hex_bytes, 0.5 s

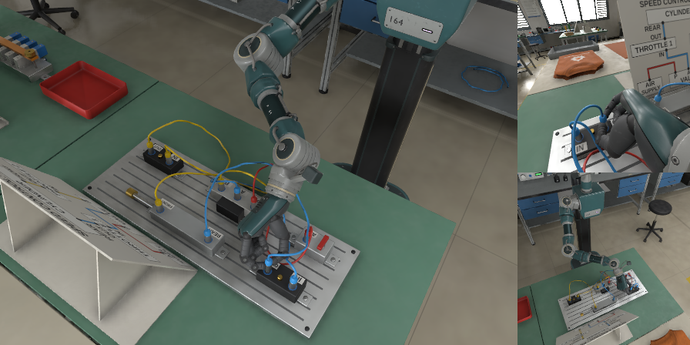R 40 721 393, 21 74 -64, -93 -4 -36, 3, tips 18 33 107, 18 58 108, 6 45 62, -10 43 56, -22 42 50. Base. Camera 782, 2 75 66, 100 -3 0

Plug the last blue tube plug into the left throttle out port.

7CA7FA80E7F18007EDFFF81F8E974E83473374B80080280E8047FE7FF800800800800800800
